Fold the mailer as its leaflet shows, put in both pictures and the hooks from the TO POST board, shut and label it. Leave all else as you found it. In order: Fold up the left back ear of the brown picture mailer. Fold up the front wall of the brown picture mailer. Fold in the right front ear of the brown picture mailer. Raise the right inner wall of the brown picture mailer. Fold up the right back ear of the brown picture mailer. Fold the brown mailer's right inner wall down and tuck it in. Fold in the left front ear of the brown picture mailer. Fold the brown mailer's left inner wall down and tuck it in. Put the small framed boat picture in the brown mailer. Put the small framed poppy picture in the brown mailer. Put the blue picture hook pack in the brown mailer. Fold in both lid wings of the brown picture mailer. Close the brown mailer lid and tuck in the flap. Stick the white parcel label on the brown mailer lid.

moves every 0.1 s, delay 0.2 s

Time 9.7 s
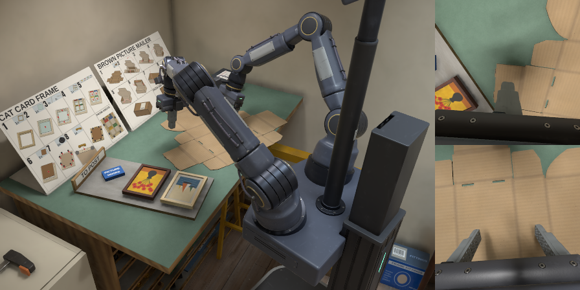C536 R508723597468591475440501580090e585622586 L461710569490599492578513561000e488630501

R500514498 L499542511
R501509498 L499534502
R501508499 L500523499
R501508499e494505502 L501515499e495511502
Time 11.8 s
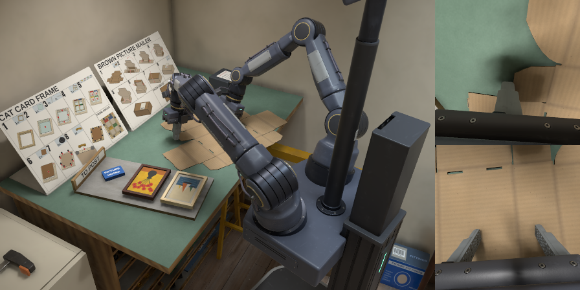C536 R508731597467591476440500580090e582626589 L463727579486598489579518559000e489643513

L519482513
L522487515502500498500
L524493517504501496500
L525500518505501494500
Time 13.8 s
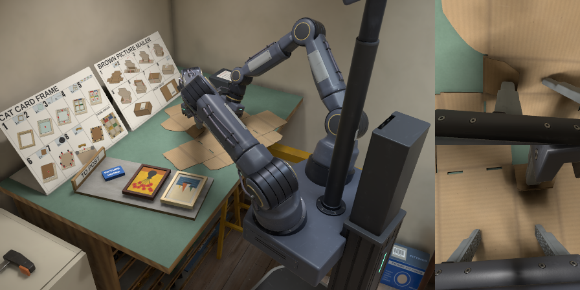C536 R508731597467591476440500580090e582626589 L486722594508599506581490558000e492644516

L528490470499526500500
L532500465499532499500
L533502465499533498500
L531502467500533498500
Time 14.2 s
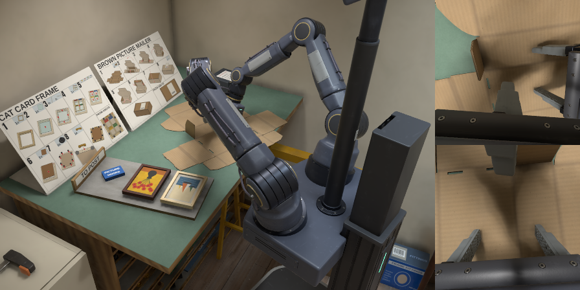C536 R508731597467591476440500580090e582626589 L496715584508600502596492528000e491634508

L531502467500533498500
L531502467499532498500e494493485
L530502468499532498500
L531502467499533498500
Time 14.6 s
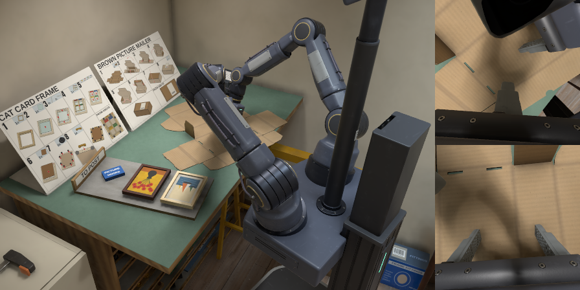C536 R508731597467591476440500580090e582626589 L509716570510599497598490481000e489629500

L532501467500532498500
L532502466500532498500
L530505467499531499500
L524518474499524499500
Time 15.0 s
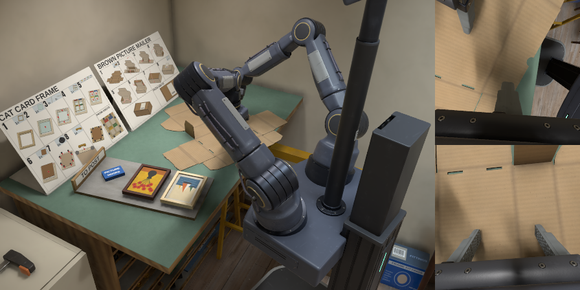C536 R508731597467591476440500580090e582626589 L523717556510599492577487438000e488626495

L516531483499515499500
L508532492500507499500e494515512
L502524498
L499516500
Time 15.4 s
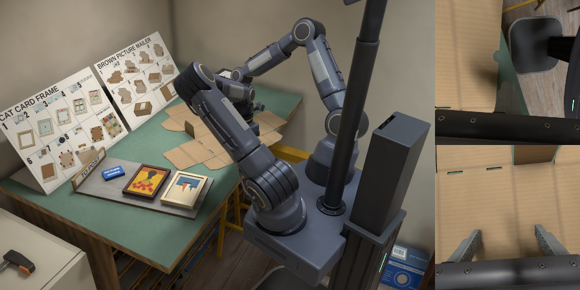C536 R508731597467591476440500580090e582626589 L530727548508599489559486420000e488629498

L499511501
L500506501
L500502500
hold
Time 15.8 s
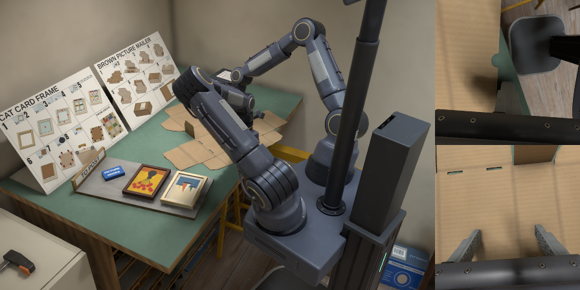C536 R508731597467591476440500580090e582626589 L530733548509599489559486420000e487632501

hold
L498501503
L495501506
L494501508
L495501506
L497499504
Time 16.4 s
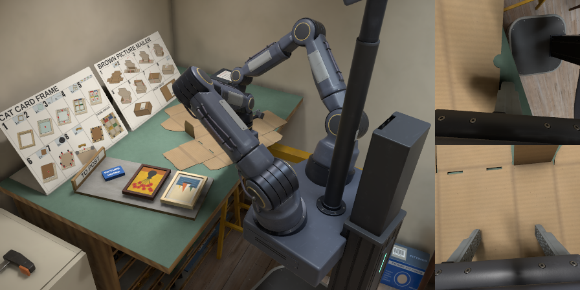C536 R508731597467591476440500580090e582627589 L529733549509599489559486420000e487633501

L497497504
L497495504
L497494504
L497492504499500499500
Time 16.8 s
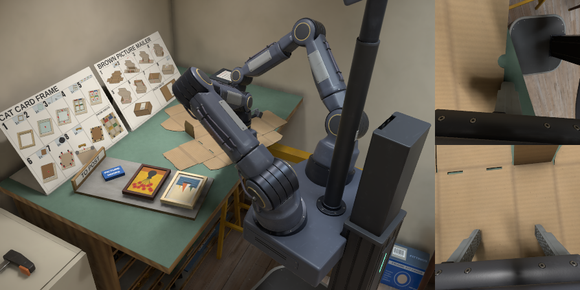C536 R508731597467591476441500580090e582627589 L528732550509599488559485420000e487633501

R501511498500499499500 L497489505498500498500
L496488507497500498500
L496487508497500497500
L494485510497500497500
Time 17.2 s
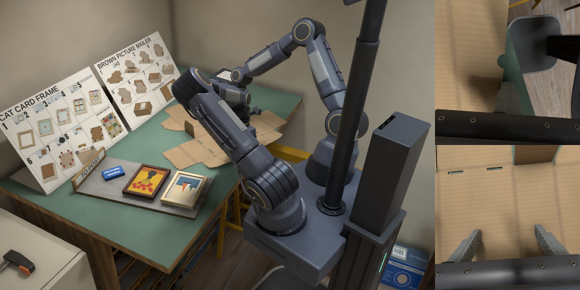C536 R508731598467591476441500581089e582627589 L528729550511598485558481421000e486633501

L493484511498499498500
L491485513
L490486515503500501500
L488489518507500504500
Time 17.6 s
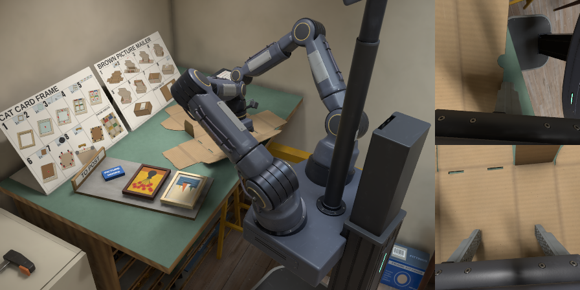C536 R508731598467591476441500581089e582627589 L526723552516596478557473423000e486634502

L486491521509500506500
L484496523510500507500
L484501523510500507500
L484507523511499507500
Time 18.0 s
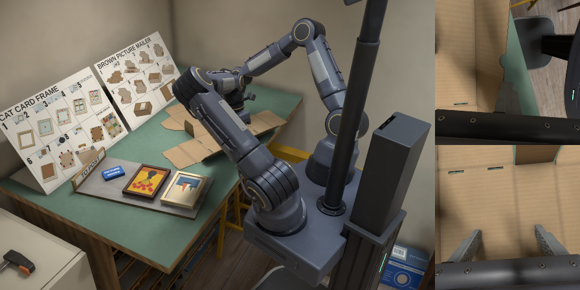C536 R508731598467591476441500581089e581627589 L522717558511598484558480421000e487631500

L485508520510499507500
L486508517508500506500e499504503
L487509516
L489511514502500501500
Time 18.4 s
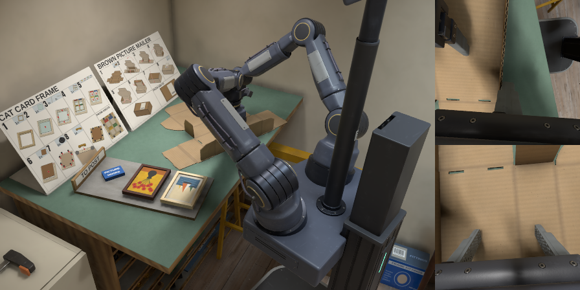C536 R508731598467591476441500581089e582627589 L516719566502600497559496420000e488631501

L491511511
L495508506
hold
hold
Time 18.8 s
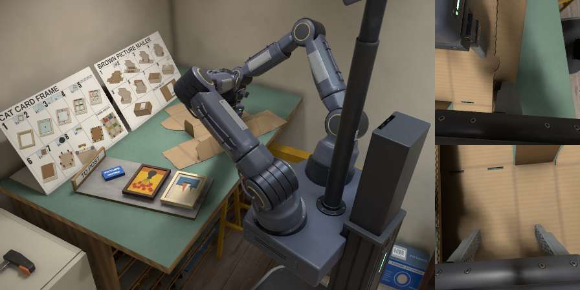C536 R508731598467591476441500581089e582627589 L512722572501600500559500419000e487634504

hold
L496495504
L491487508
L488480514502500499500
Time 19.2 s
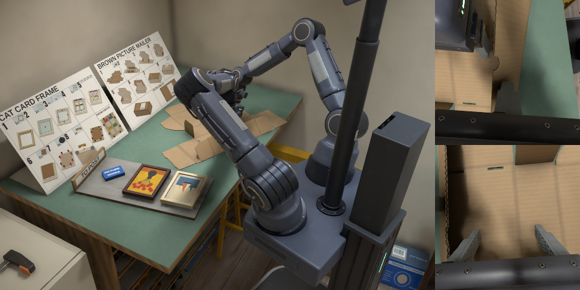C536 R508731598467591476441500581089e582627589 L512722573501600500559499419000e487634504

L488480515504500497540
L492488512506500493540
L498499508507500490540
L501507506508500489540
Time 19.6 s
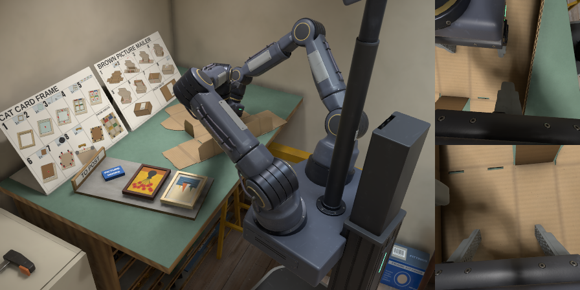C536 R508731598467591476441500581089e582627589 L507715578506600504559500419000e486635503

R501509496 L502511505508500489540
R501502496 L501521503506500493540
R502494497 L501529501503500496540
R507487499501499499500 L501529499501500499540
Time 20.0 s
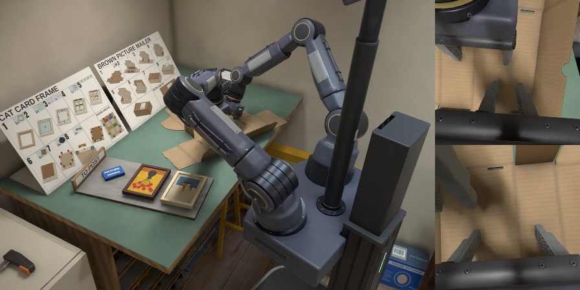C536 R508731598467591476441500581090e582626589 L507720581520597515559500419043e479640499

R514483503502500498490 L501521499501500500532
R529488510504500495500 L501516498
R543496517506500492500 L500512499
R554500522508500489500 L500509499
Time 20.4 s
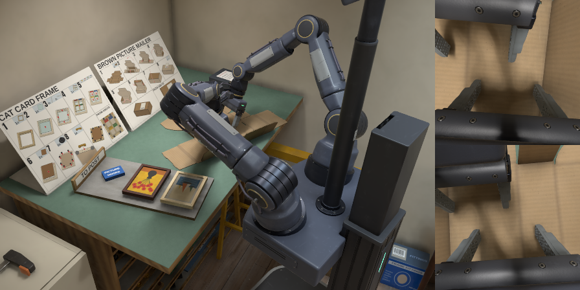C536 R514726599471593478440500580090e586622586 L508731581521596516559500419090e478645501

R559501524509500488500 L501509499
R562501525510500487500 L501510499
R563501523509500487500
R561500511508500489500
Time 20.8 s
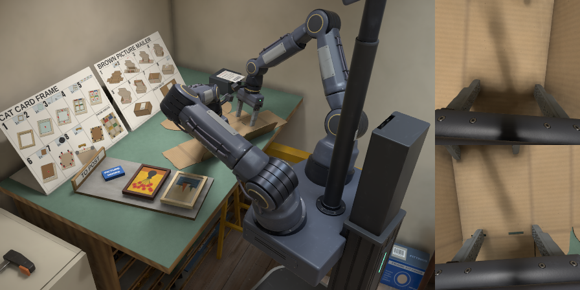C536 R538726609487599490440500580080e593615582 L508732581521596516559500419090e478645501

R559501496507500491500
R552503476
R544504459
R539504451500500499500
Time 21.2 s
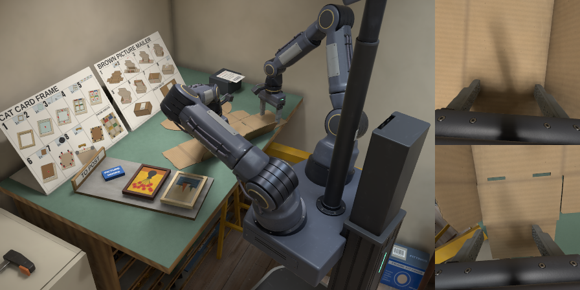C536 R563727608499600500440500580080e602609575 L508732581521596516559500419090e478645501

R534504452
R521504456
R507504461
R494503472e491497494
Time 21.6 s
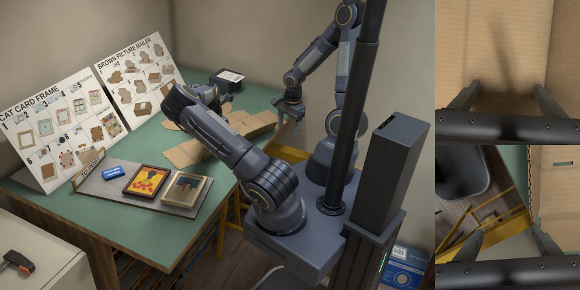C536 R577729588500600500440500580080e611604566 L508732581521596516559500419090e478645501

R488503483 Le497507502
R491501492
hold
hold
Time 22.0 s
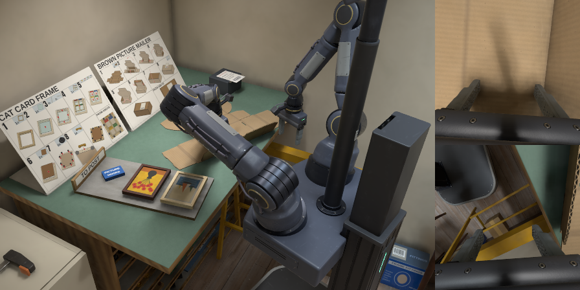C536 R573730580500600500440500580080e608603564 L508732581521596516559500419090e477646501

R500500500
R499500501
R495500508
R490500516
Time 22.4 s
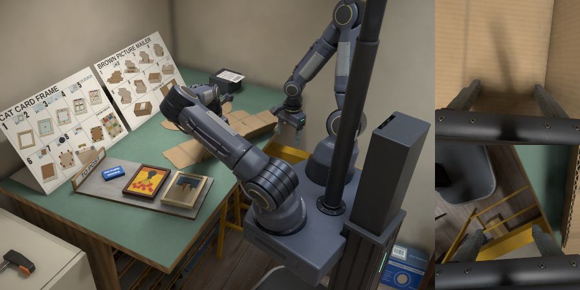C536 R573730580500600500440500580080e607603564 L508732581521596516559500419090e477646501

R485501522
R482501525500501500500
R477500522
R474499518
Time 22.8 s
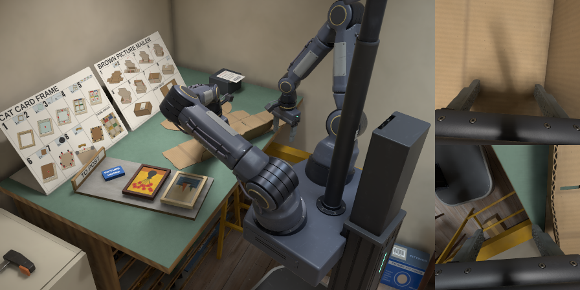C536 R567731588500600499441500581080e603605569 L508732581521596516559500419090e477646501

R470497512
R468495505
R469493496
R469492490
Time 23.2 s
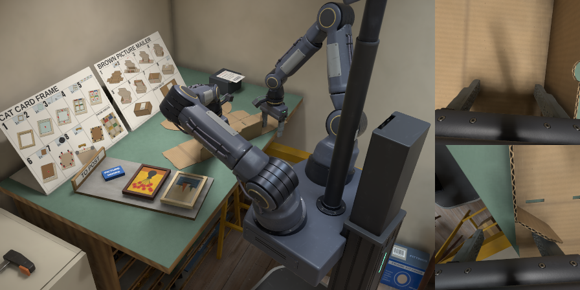C536 R555730594500600499441501581080e596608572 L508732581521596516559500419090e477646501

R472493484
R475494481
R480496481
R485498484
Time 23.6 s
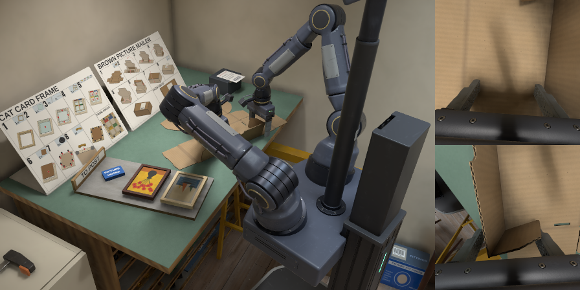C536 R543727588500600500441501581080e590608570 L508732581521596516559500419090e477646501

R492499491
R498500497
hold
R502500499500500500460
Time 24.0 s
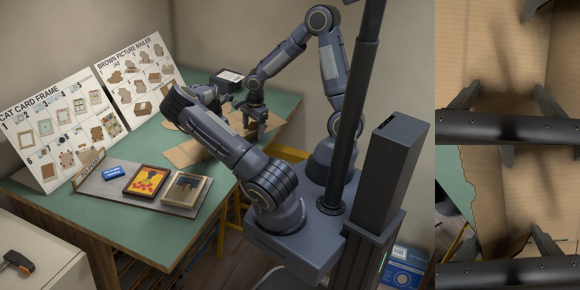C536 R538726584500600500441500581080e587608568 L508732581521596516559500419090e477646501

R501500499500500500460
R501500500500500500460
hold
R501500500500500500490
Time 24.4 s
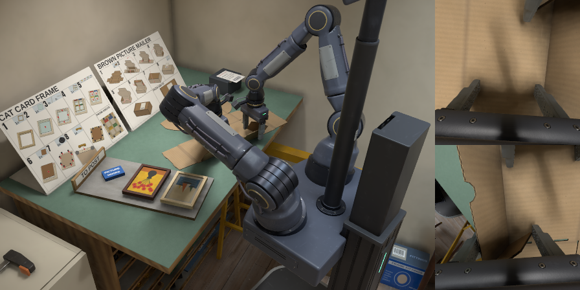C536 R538726584500600500441500581077e587608568 L508732581521596516559500419090e477646501

R502500500500501500460
R501500500500500500460
R501500500500500500460
R501500500500500499460
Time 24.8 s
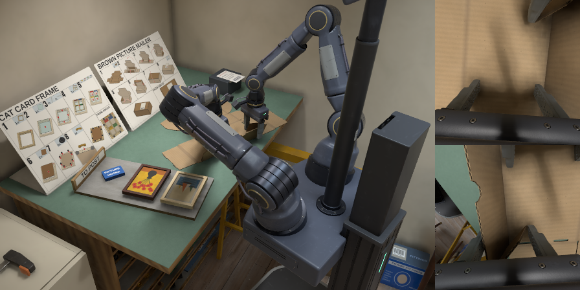C536 R539726584500600500441500581060e587608568 L508732581521596516559500419090e477646501

R500500500500500500490
R500500500500500500490
R501500500500500500490
R500500500500500500490
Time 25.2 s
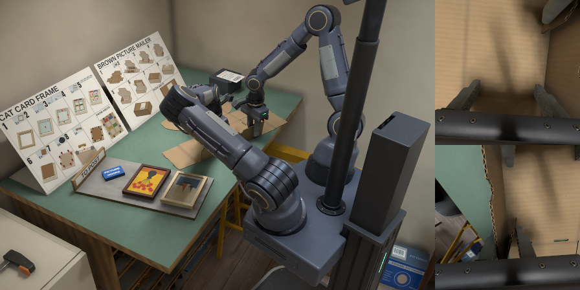C536 R539726584500600500441500581027e587608568 L508732581521596516559500419090e477646501

R500500500500500500490
hold
hold
R501500499500500500497
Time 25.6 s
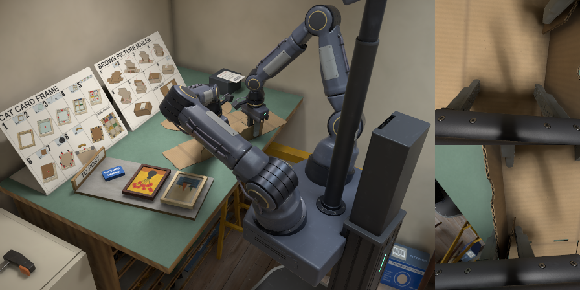C536 R539726584500600500441500581012e587608568 L508732581521596516559500419090e477646501

hold
R502500498499500499513
hold
hold
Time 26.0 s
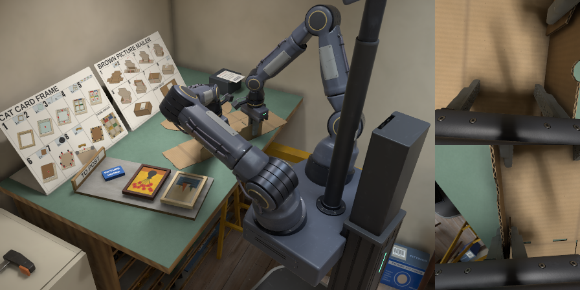C536 R538727584500600500441499581011e587608568 L508732581521596516559500419090e477646501

hold
R500499500500500500500
hold
hold
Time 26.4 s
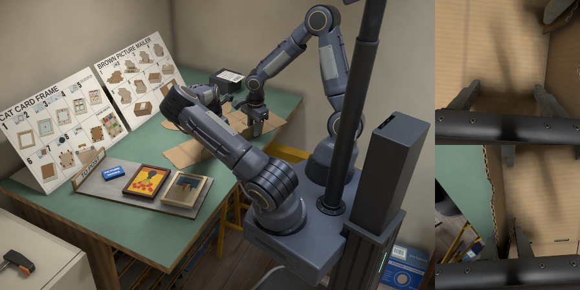C536 R539727584500600500441500581024e587608568 L508732581521596516559500419090e477646501

hold
R500490500
R500479500
R500465499
R502458502500502500490
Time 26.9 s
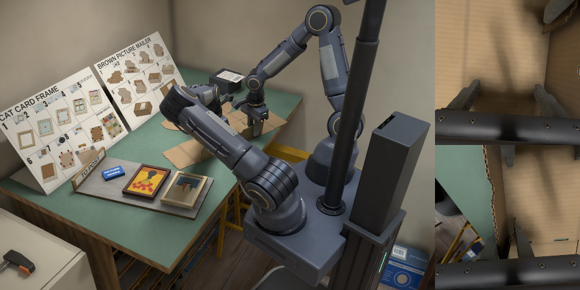C536 R539724584500600500441500581024e590607567 L508732581521596516559500419090e477646501

R511468515501514500476
R520484530503527500500
R525497538503533499500
R525501539503536499500
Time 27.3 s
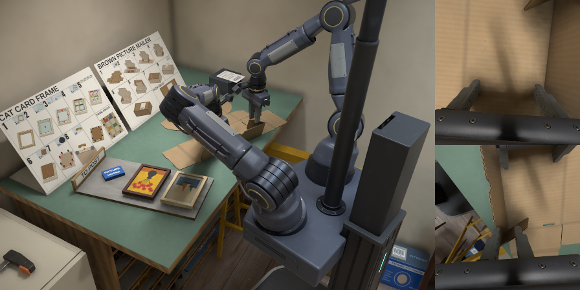C536 R542710588500600501453499588010e599603563 L508732581521596516559500419090e477646501

R525501538504536499500
R525501537504536499500
R525502537504537499500
R525502537504537499500
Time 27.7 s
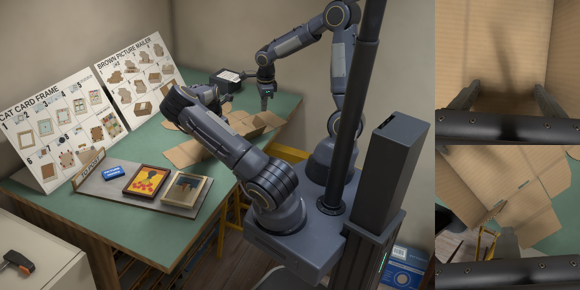C536 R552710605503600505504495600000e600604565 L508732581521596516559500419090e477646501

R525502537504536500500e490505505
R525503537504536500500
R524512535504533499500
R522523531503528499500
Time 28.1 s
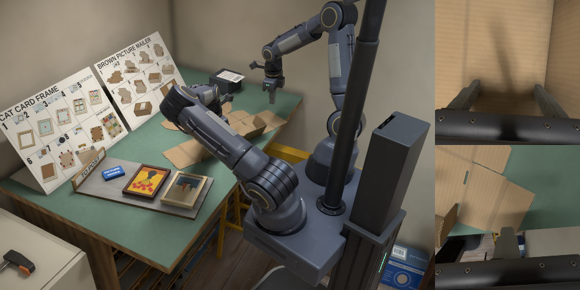C536 R563711621507599508555490583000e596606568 L508732581521596516559500419090e477646501

R514534519502518500500
R505539507501507500500
R501534500
R500523499
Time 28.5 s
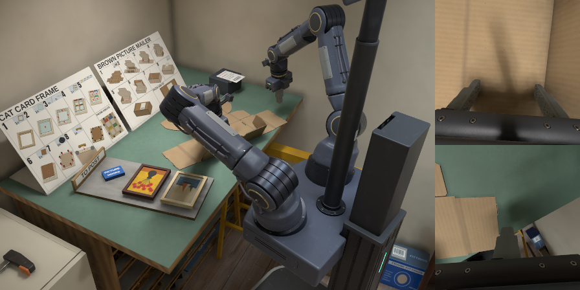C536 R570722632511599508580487558000e588613576 L508732581521596516559500419090e477646501

R499515498
R499511498
R499506499
hold
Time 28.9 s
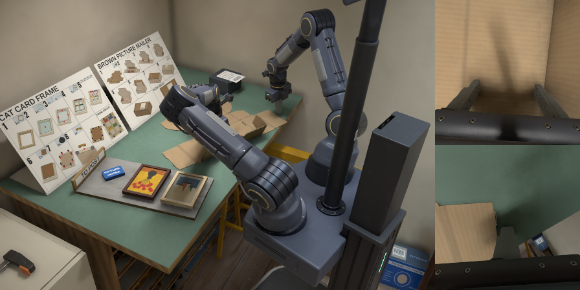C536 R570732632511599508580486558000e585616579 L508732581521596516559500419090e477646501

hold
R497501497500497500500
R494501495500495500500
R493501493499494500500
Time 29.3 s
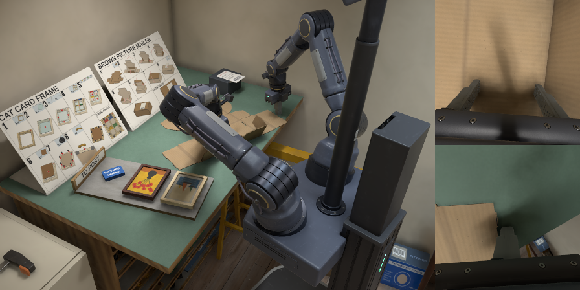C536 R570733632511599508579486559000e585616579 L508732581521596516559500419090e477646501

R493501494500494500500
R495499496504495504500
R496496497509496509500
R496494497512497512500
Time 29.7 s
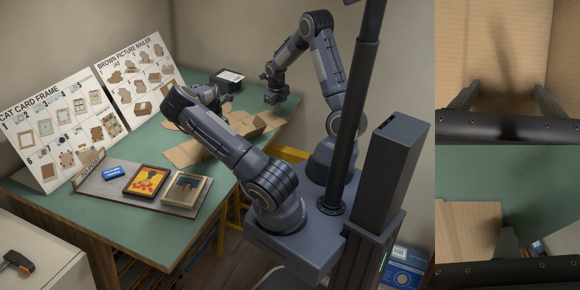C536 R569733631509599512575485565000e585615578 L508732581521596516559500419090e477646501

R496491497513497513500
R495490496513499513500 L501510499
R494488495513501513500
R494486494511506509500
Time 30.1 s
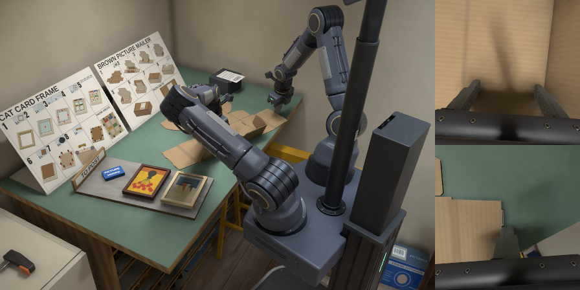C536 R568730631492595531576485563000e592610573 L508732581521597516559500419090e477646501

R494483493506510506500 L501510499500500500500
R491478492501508506500
R489475491496503508500
R486473489494498509500
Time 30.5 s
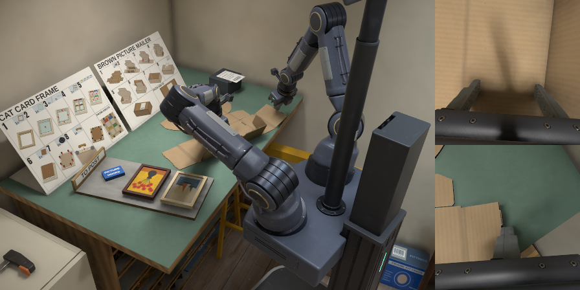C536 R566723629487590542584487553000e591605564 L507732581521596516559500419090e477646501

R483472487494496508500
R479472484493495509500
R475473481493495509500
R474477480492497503500
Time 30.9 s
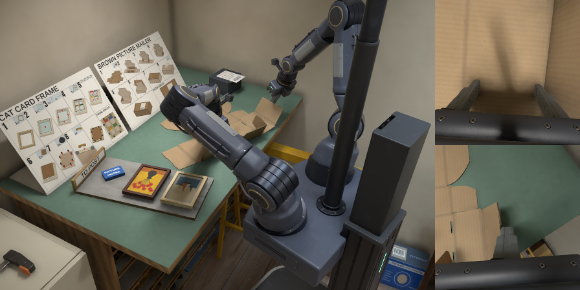C536 R559712624475591533582502557000e607602561 L507732581521596516559500419090e477646501

R472480478491498497500
R471483478491499492500
R471486478492499489500
R473490479492499487500
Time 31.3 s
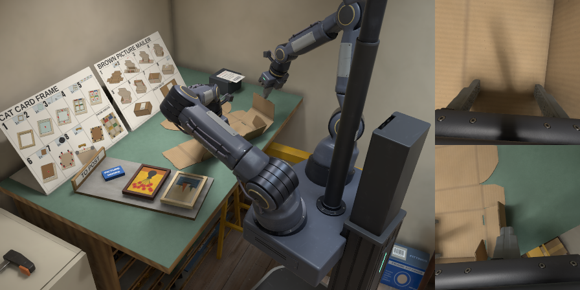C536 R548703616476595521581508558000e607601558 L507732581521596516559500419090e477646501

R477494482493499488500
R486498489496500492500
hold
hold
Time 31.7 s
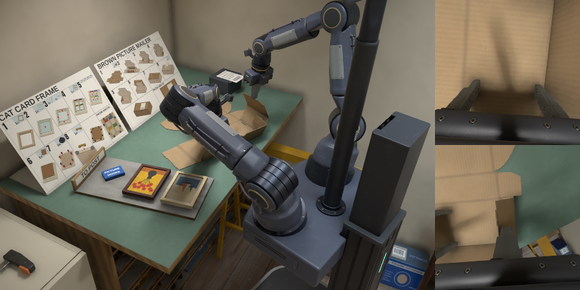C536 R539700609492599511581500559000e595602558 L507732581521596516559500419090e477646501

R501500500
R501499501
R506497506498500499500
R513495515496500498500
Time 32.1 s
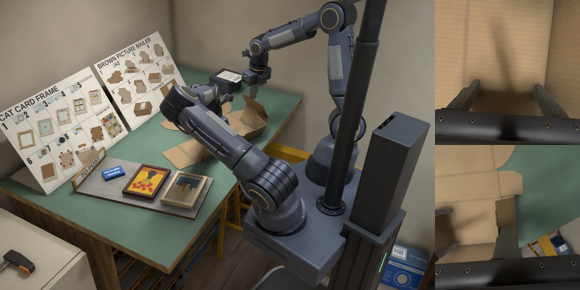C536 R539700609492599511581500559000e595602558 L507732581521596516559500419090e477646501

R520493525495500496500
R523492534495500495500
R511497540497500493500
R496506543500500491500
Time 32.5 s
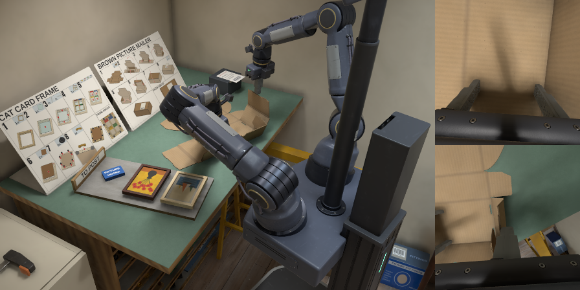C536 R546697619497600505581500559000e594604563 L507732581521596516559500419090e477646501

R483519537503500491500e453526520
R480530529504500492500
R486541516504500496500
R495548506
